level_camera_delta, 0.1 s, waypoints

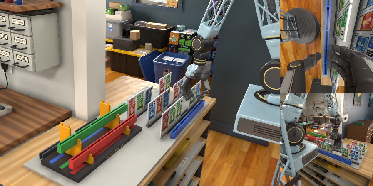R 315 603 1373, -1 100 0, -86 -1 51, 32, tips 0 -28 176, 30 27 178, 0 27 178, -30 26 178. Base. Camera 743, 2 40 92, 100 -5 0

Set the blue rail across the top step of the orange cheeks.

R500572500500500500487t500511497i500494498m500494498r500494499 B501500500
